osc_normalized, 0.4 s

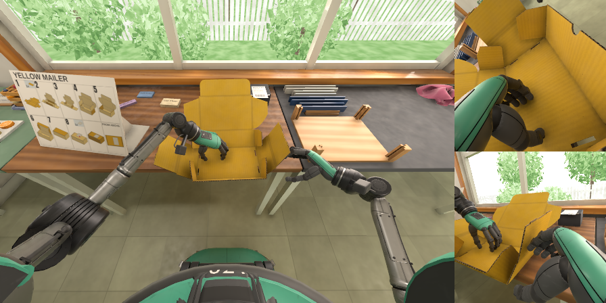R 402 -205 860, 12 79 -60, 91 15 39, 62, tips 15 8 124, 21 85 125, 4 85 125, -12 86 122, -27 89 109. L 490 53 797, 0 0 -100, -12 99 0, 53, tips 15 -16 124, 21 -83 125, 4 -83 125, -12 -86 122, -27 -88 109. Base. Head 0 45. Camera 126 -2 1300, 62 0 -79, -1 -100 0

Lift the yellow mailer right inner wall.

[0.109, 0.309, 0.028, -0.106, -0.248, 0.275, -0.30, 0.000, 0.000, 0.000, 0.000, 0.000, 0.000, 0.000, 0.000, 0.000, 0.000, 0.000, 0.000, 0.000, 0.000, 0.000, 0.000, 0.000, 0.000, 0.000, 0.000, 0.000, -0.26, 0.000, 0.000, 0.000, 0.000, 0.000, 0.000, 0.000, 0.000, 0.000, 0.000, 0.000, 0.000, 0.000, 0.000, 0.000, 0.000, 0.000, 0.000, 0.000, 0.000]
